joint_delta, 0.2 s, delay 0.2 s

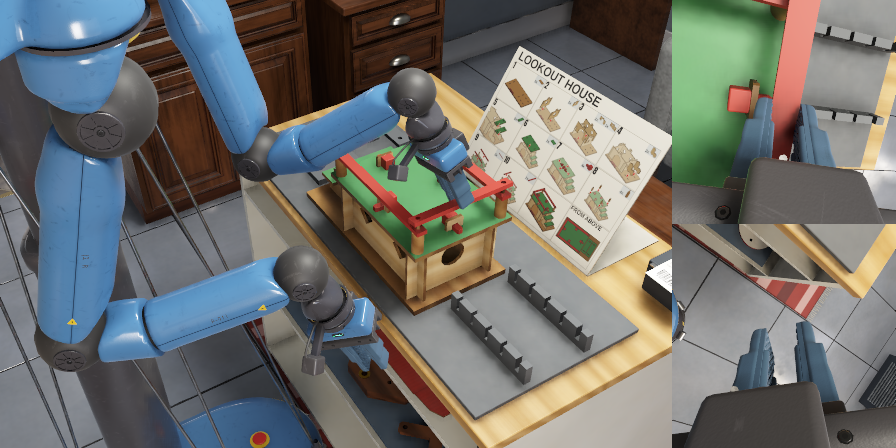R joints -11 -26 132 1 -81 -69, 363 -159 140, 42 9 -90, 90 -19 40, 20. L joints -17 8 119 -7 -106 46, 514 113 237, 38 1 -92, 50 -84 20, 19. Torso joints 764. Base. Camera 370 -927 1063, -5 76 -65, 100 3 -5

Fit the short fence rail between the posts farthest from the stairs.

R501500499500500499500 L498491485499523504481 B500500500
